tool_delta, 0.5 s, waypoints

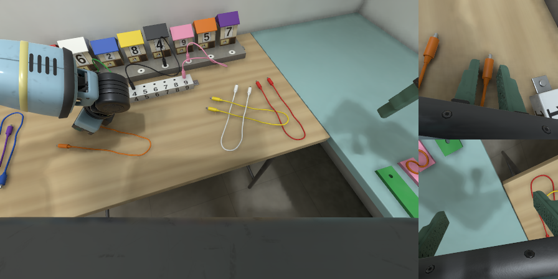R 391 258 214, -1 100 8, -100 -1 -7, 110. L -377 427 301, -76 64 7, 10 0 100, 24. Base. Head 0 60. Camera 443, 0 87 50, 100 0 0

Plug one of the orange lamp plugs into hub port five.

R500500500499501501500 L498500502501500500476 B500500500 E499500
